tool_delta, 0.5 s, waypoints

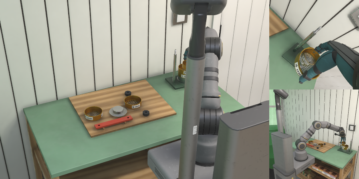R 265 956 1768, 0 100 -1, -41 1 91, 76, tips 13 -10 103, 18 79 105, 3 79 105. Base. Camera 1096, 0 53 85, 100 1 0

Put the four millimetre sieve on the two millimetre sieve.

R483565520499499500485t501523504i499482500m500491500 B500500500
